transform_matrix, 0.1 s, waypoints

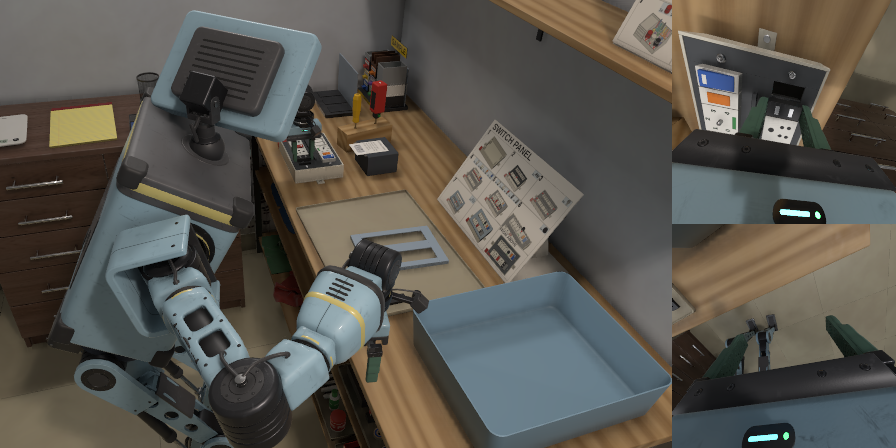R 401 -335 193, 0 0 -100, 0 -100 0, 110. L 366 626 64, 1 1 -100, -99 -17 -1, 44. Base. Camera 216 -1066 1027, 13 80 -59, 99 -13 4
right matrix: 1.000 -0.001 -0.003 0.401 -0.001 -1.000 0.003 -0.335 -0.003 -0.003 -1.000 0.193; gripper: 0.110
left matrix: 0.167 -0.986 0.007 0.366 -0.986 -0.167 0.008 0.626 -0.007 -0.008 -1.000 0.064; gripper: 0.044
base: 0.000 0.000 0.000

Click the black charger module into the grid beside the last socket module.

right matrix: 1.000 -0.001 0.000 0.401 -0.001 -1.000 0.001 -0.335 0.000 -0.001 -1.000 0.193
left matrix: 0.155 -0.988 -0.002 0.366 -0.988 -0.155 0.008 0.626 -0.008 0.000 -1.000 0.064; gripper: 0.051
